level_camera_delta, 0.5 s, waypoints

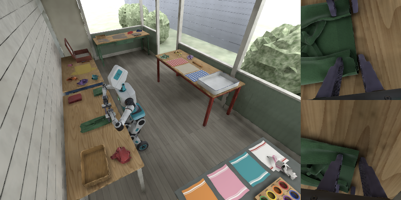R -681 1487 1494, 10 89 -44, 89 12 44, 37. L -627 1488 1384, -25 93 26, 89 12 44, 34. Base. Camera 1506, -3 64 77, 100 5 0

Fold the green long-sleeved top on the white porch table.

R495504497499499500478 L494504497500499501481 B500500500
